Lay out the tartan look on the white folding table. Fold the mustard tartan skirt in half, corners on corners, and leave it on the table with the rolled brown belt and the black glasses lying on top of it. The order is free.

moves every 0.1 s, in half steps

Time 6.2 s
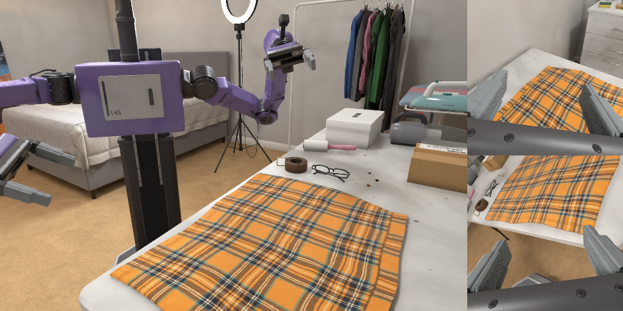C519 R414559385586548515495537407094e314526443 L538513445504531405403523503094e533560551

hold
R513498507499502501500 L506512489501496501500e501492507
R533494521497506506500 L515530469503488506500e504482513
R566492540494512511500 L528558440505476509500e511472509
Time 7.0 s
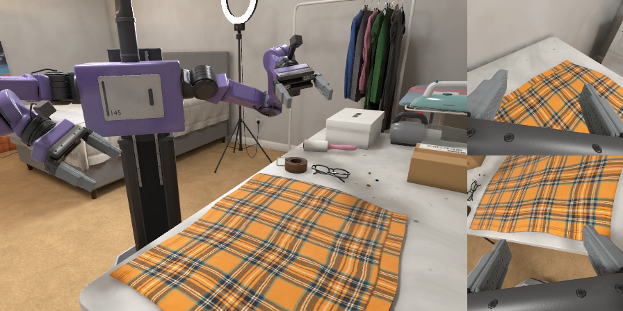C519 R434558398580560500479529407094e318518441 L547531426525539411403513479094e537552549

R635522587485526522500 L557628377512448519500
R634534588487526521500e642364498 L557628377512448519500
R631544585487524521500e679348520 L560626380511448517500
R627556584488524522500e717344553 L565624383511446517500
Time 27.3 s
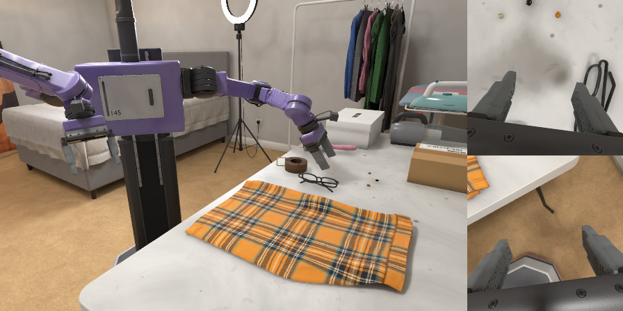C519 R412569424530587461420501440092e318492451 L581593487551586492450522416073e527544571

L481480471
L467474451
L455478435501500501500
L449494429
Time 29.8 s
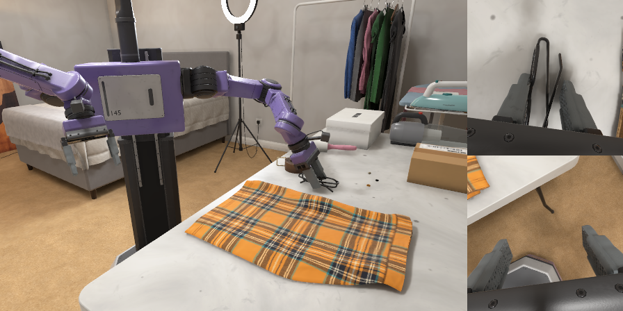C519 R412569424530587461420501440092e318492451 L569605471548587488442521421041e536541559

hold
L500500500500500500495
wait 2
L500474497500502500500
L499444493500504500500
L498408483500508500500
L495388466500510500500
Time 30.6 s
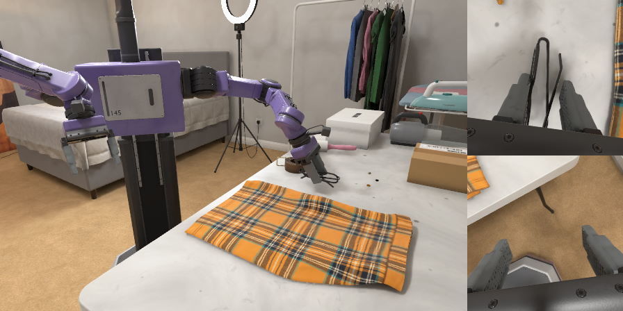C519 R413569424530587461420501440092e318492451 L569598470548587487441521422041e536541560

L492400433500512500500
L488428401501512499500
L486460372501512499500
L484482358501512499500
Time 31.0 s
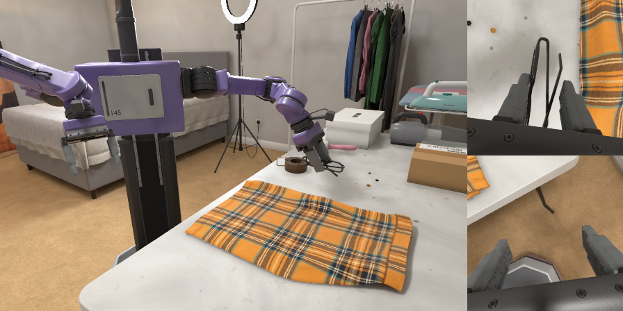C519 R412569424530587461420501440092e318492451 L568585457547587485436521426041e541536549

L482492351500512500500
L480496351499512499500
L480496351497512500500
L480500351497512500500
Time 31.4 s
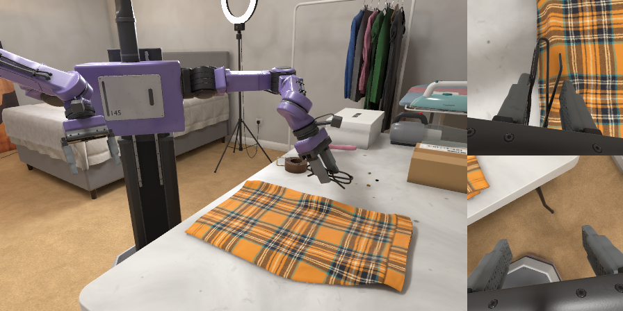C519 R413569424530587461420501440092e318492451 L565584434546587483432522430041e545526527

L482510354497510500500
L484524361499510499500
L484542385
L487558411e470512404
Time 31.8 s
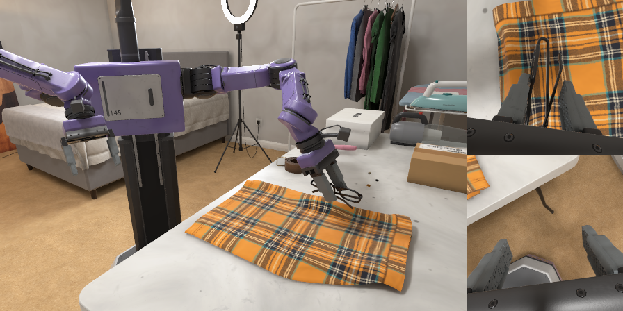C519 R412569424530587461420501440092e318492451 L563586415545587480429522433041e542520505

L490560440e478524436
L495556463499502501500e484524457
L499538482
L500522492
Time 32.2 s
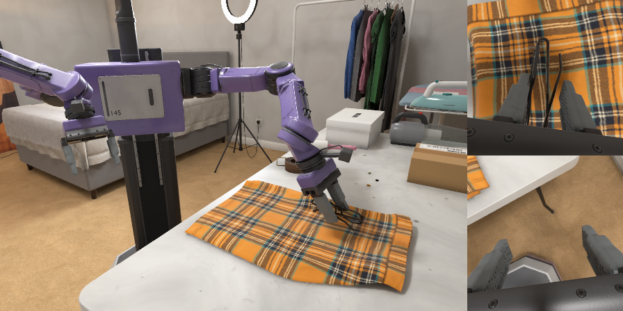C519 R413569424530587461420501440092e318492451 L562596404545587479428522434041e538523496

hold
hold
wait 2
L500502500
L500506500
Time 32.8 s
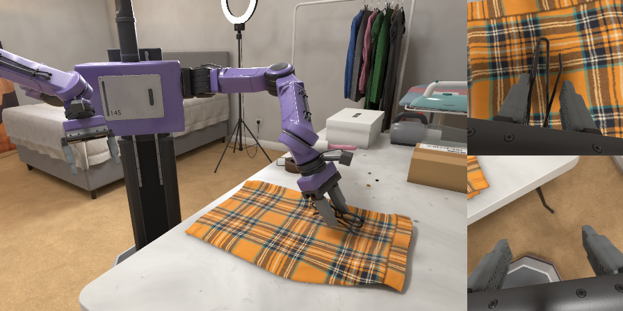C519 R413569424530587461420501440092e318492451 L562597404545587479428522434041e538523495

L500510500
L500514500
L500514500
L500516500
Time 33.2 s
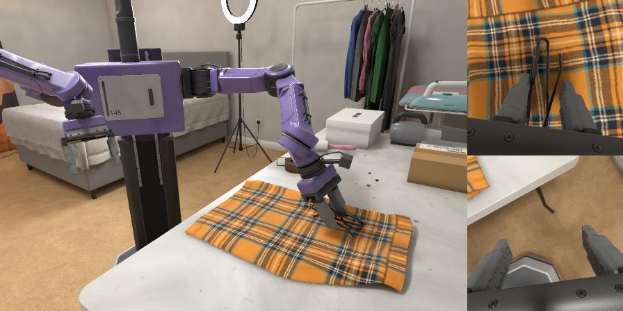C519 R413569424530587461420501440092e318492451 L562599404545587479428522434041e538524495

L500516500
L499516501
L499516501
L499516501
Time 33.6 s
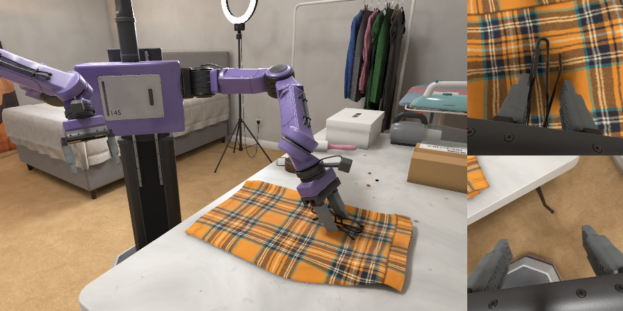C519 R412569424530587461420501440092e318492451 L562601404545587479428522434041e538524494

L500498500
hold
hold
hold
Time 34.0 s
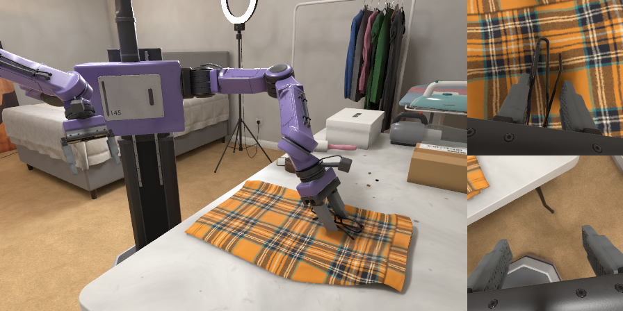C519 R412569424530587461420501440092e318492451 L562600404545587479428522435041e538524494

hold
hold
L500502500500500500523
hold
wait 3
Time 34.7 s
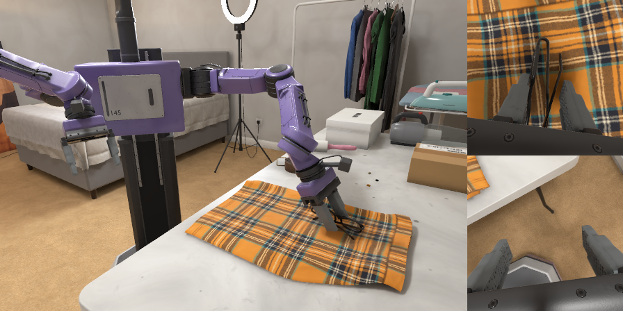C519 R412569424530587461420501440092e318492451 L562600404545587479428522435041e538524494

hold
hold
hold
L497484500
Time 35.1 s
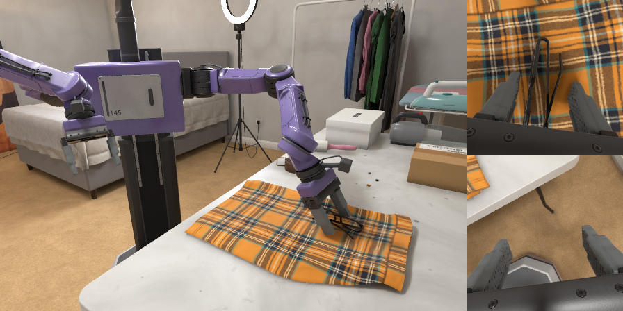C519 R412569424530587461420501440092e318492451 L562601404545587479428522435064e538524494

L489452497
L485432495
L486442497
hold
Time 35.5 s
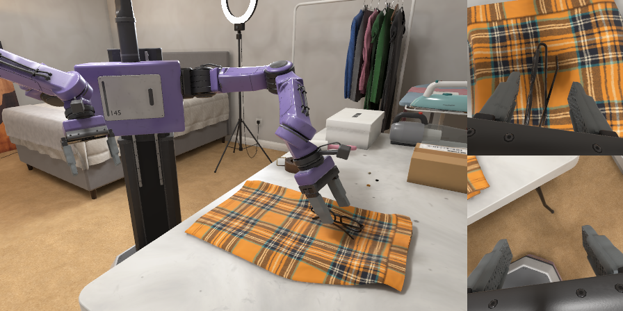C519 R412569424530587461420501440092e318492451 L560592403545587479428522435064e538521496

hold
L500496500
hold
hold
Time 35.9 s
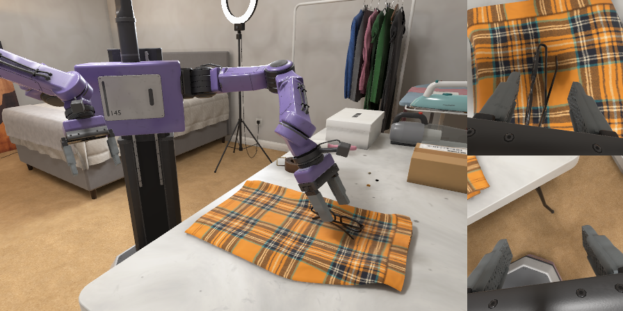C519 R413569424530587461420501440092e318492451 L559591403545587479428522435064e538521496

hold
hold
R500494500e500494500 L501494499e500494500
R500480500e500480500 L500480500e500480500
R500460500e499462501 L500460500e500464500
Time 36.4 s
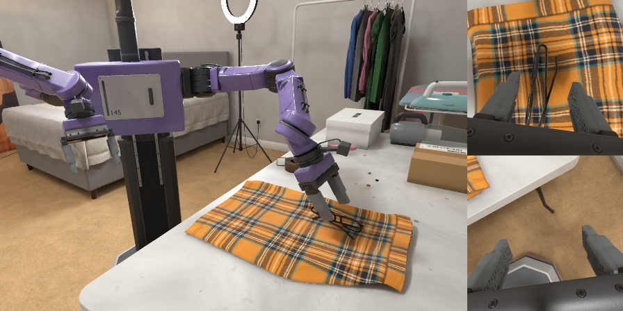C519 R413568424530587461420501440092e318491451 L560590403545587479428522434064e538520496

R500442500e497448503 L500442500e501450501
R499434501e497442503 L500434500e501442501
R500432500e497438503 L500432500e501438501
R500436500e499438501 L500436500e500438500
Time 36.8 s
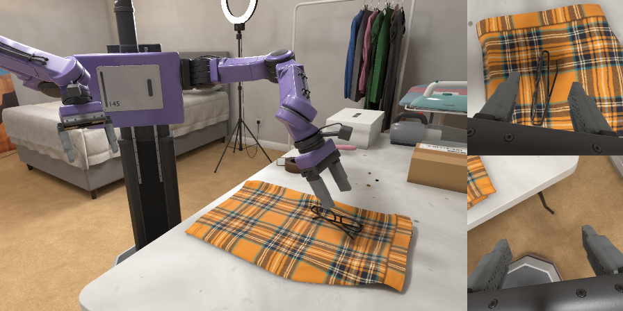C519 R412559424530587461420501440092e317482452 L560581403545587479428522435064e538512496

R500438500e500440500 L500438500e500440500
R500442500e500440500 L500442500e500440500
R500448500e501444499 L500448500e499444499
R500462500e504450496 L500460500e500452497
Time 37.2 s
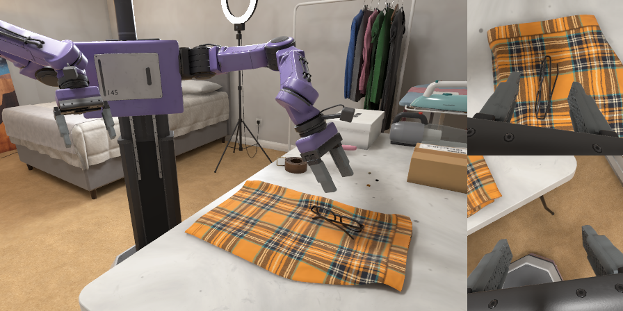C519 R412550424530587461420501440092e317473452 L560573403545587479428522435064e538502496

R500478500e503468494
hold
hold
hold
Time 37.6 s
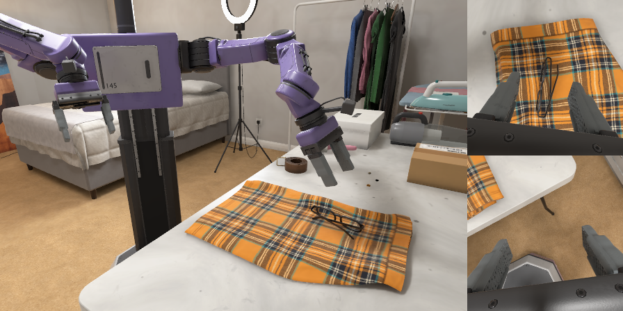C519 R413547424530587461420501440092e318469451 L560569403545587479428522434064e538498496

hold
L496504531499496501503
L493510565497492503507
L492520610496486504500
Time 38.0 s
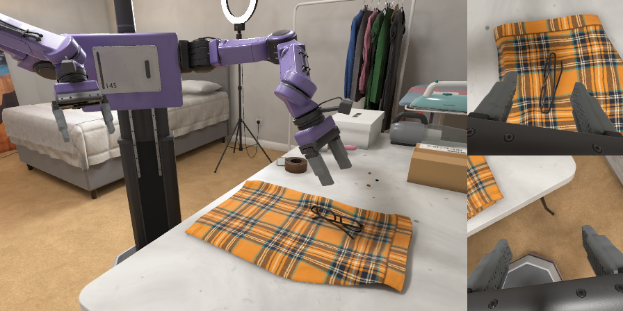C519 R412547423530587461420501440092e318469451 L559570407545587480429521433071e540499499

L490524640493482507504
R500498503 L486530660493480507500
L485532667491478508504
L483532668494478508500
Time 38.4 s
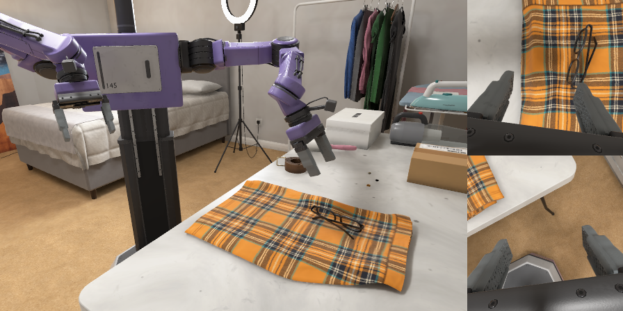C519 R413547424530587461420501440092e318469451 L557574433544588480436515425079e545502520

L484532669494478508503
L485532669494478508500
L483532671494478508504e452554673
L483532671493476507500
